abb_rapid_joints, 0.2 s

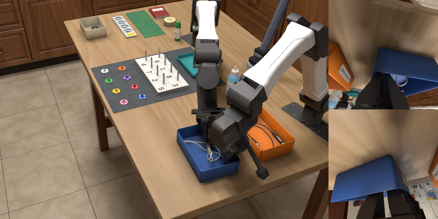R joints 54 59 45 39 84 -6, 414 201 23, 28 56 -78, -88 47 2, 9. L joints -6 26 94 68 64 -109, 420 302 27, -7 -44 -89, 98 -19 1, 8. Camera 984 829 809, -43 -65 -63, -84 55 1
T_ROB_R: MoveAbsJ [53.6,58.6,44.8,38.5,84.0,-6.2], vmax, fine, tool0;
T_ROB_R: g_MoveTo 8.6;
T_ROB_L: MoveAbsJ [-6.0,25.6,93.9,68.1,64.5,-108.6], vmax, fine, tool0;
T_ROB_L: g_MoveTo 7.6;

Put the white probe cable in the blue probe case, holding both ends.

T_ROB_R: MoveAbsJ [53.6,58.6,44.8,38.3,84.0,-6.2], vmax, fine, tool0;
T_ROB_R: g_MoveTo 0.0;
T_ROB_L: MoveAbsJ [-6.7,25.6,91.3,70.0,63.6,-108.6], vmax, fine, tool0;
T_ROB_L: g_MoveTo 0.0;
